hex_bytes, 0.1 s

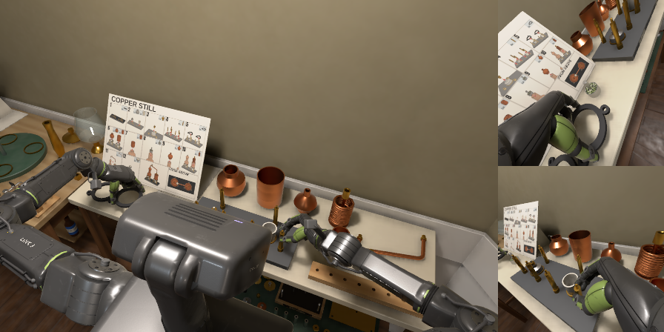R 106 812 606, -70 70 15, 18 -3 98, 11, tips 15 33 124, 21 59 125, 7 58 125, -10 43 56, -22 42 50. L -406 855 801, -1 100 0, -83 -1 -55, 61, tips 15 5 125, 15 -97 126, 6 -45 64, -10 -42 56, -22 -42 52. Base. Camera 909, 0 67 74, 100 -1 0

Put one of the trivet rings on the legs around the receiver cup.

8078037F3800800800BE58017E57FF80881D7FE7FF8188008007E681A80D7F381A8877A0712800800800849800800800800800800800800800800800800800800800800800800
